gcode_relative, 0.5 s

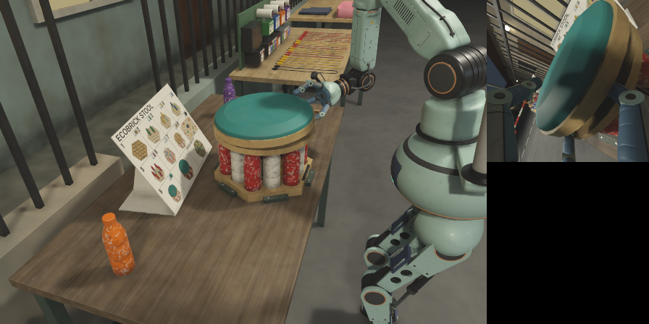R 401 -81 230, 71 68 -21, -16 -14 -98, 86, tips 0 -53 146, 42 27 147, -42 27 147. Base. Camera 186 1024 724, 30 -79 -54, -94 -34 -4

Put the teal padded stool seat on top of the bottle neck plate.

G91 G1 X-15.4 Y-13.1 Z-2.9 A0.0 B0.0 C0.0 S85.4
M100 (index) 2.8 -0.4 -1.0
M100 (middle) -3.4 0.3 -1.0
